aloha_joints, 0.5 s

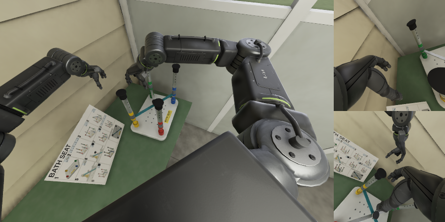R joints 89 50 -85 115 71 -60 31, 519 -104 486, 4 0 -100, 79 61 4, 69, tips 12 -1 105, 20 80 106, 5 80 106, -8 34 55, -18 32 50. L joints 84 20 -82 69 65 -58 31, 673 39 446, 2 -4 -100, -93 37 -3, 68, tips 12 1 105, 20 -80 105, 5 -79 105, -8 -34 55, -18 -33 50. Torso joints 835. Base. Camera 115 -30 834, 49 -28 -82, -49 -87 0
[1.462, 0.346, -1.429, 1.196, 1.132, -1.019, 0.543, 0.84, 0.012, 0.001, 0.105, 0.020, -0.080, 0.105, 0.005, -0.079, 0.105, -0.008, -0.034, 0.055, -0.018, -0.033, 0.050, 1.559, 0.877, -1.479, 2.001, 1.245, -1.052, 0.541, 0.85, 0.012, -0.001, 0.105, 0.020, 0.080, 0.106, 0.005, 0.080, 0.106, -0.008, 0.034, 0.055, -0.018, 0.032, 0.050, 0.835, 0.000, 0.000, 0.000]

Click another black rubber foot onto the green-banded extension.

[1.463, 0.353, -1.429, 1.207, 1.130, -1.020, 0.548, 0.84, 0.012, 0.001, 0.105, 0.020, -0.080, 0.105, 0.005, -0.080, 0.105, -0.008, -0.034, 0.055, -0.017, -0.033, 0.049, 1.561, 0.876, -1.479, 2.006, 1.242, -1.056, 0.548, 0.86, 0.012, -0.001, 0.105, 0.020, 0.080, 0.106, 0.005, 0.080, 0.105, -0.008, 0.034, 0.054, -0.018, 0.032, 0.049, 0.835, -0.002, 0.004, 0.000]
